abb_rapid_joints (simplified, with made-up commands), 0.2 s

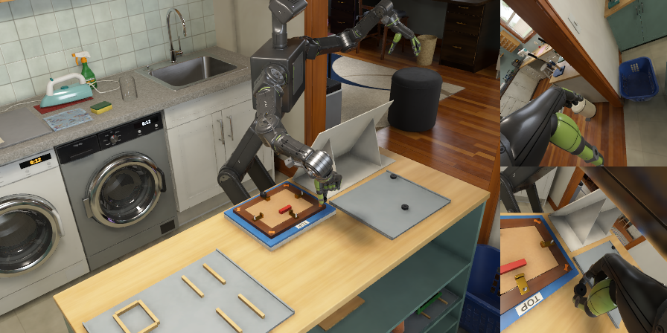R joints 52 71 -30 38 97 -114 -117, 349 -612 124, 0 0 -100, 8 100 0, 10, tips 16 28 124, 16 62 126, 7 45 63, -10 42 56, -22 41 51. L joints 75 56 -36 101 66 -101 29, 508 337 331, 0 0 -100, -100 0 0, 96, tips 15 12 123, 21 -106 124, 4 -106 125, -13 -107 122, -28 -104 102. Torso joints 463. Base. Camera 629 -1969 1061, -32 80 -50, 94 34 -6
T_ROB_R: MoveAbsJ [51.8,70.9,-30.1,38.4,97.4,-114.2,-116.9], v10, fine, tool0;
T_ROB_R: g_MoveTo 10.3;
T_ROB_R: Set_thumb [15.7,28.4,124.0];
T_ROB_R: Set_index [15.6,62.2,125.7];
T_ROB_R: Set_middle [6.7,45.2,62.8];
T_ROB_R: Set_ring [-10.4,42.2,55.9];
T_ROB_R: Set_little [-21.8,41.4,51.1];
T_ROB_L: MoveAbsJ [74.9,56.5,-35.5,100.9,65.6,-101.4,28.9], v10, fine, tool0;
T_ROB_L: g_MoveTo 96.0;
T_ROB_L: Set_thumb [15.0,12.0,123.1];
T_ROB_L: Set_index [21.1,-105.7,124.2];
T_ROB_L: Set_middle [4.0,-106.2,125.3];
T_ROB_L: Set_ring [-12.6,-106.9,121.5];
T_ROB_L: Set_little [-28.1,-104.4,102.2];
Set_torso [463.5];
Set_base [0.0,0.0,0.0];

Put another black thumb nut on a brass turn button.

T_ROB_R: MoveAbsJ [59.0,75.1,-50.5,38.7,105.8,-115.5,-129.7], v500, fine, tool0;
T_ROB_R: g_MoveTo 0.0;
T_ROB_R: Set_thumb [16.0,40.5,120.7];
T_ROB_R: Set_index [17.2,50.6,122.6];
T_ROB_R: Set_middle [6.6,44.5,62.7];
T_ROB_R: Set_ring [-10.6,42.5,55.6];
T_ROB_R: Set_little [-21.2,40.8,51.2];
T_ROB_L: MoveAbsJ [74.9,56.5,-35.5,101.0,65.6,-101.4,29.0], v10, fine, tool0;
Set_base [-0.1,-0.1,0.0];
